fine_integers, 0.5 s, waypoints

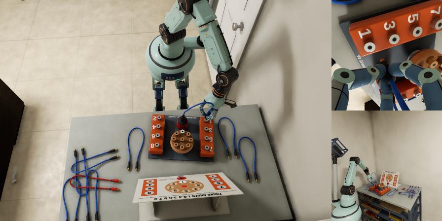R 460 129 153, 19 -23 -95, 59 -75 30, 7, tips 0 -10 144, 11 6 144, -11 6 145. Base. Camera 1010 -122 1213, -49 4 -87, 8 100 0
46011,12883,15307,26948,9302,1514,696,0,-968,14425,1056,568,14446,-1106,636,14475,0,0,0

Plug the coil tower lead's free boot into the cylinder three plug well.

50315,13292,13810,27679,7667,1507,3269,0,1679,12458,-2543,-1235,11145,2493,-1364,10976,3,-8,0
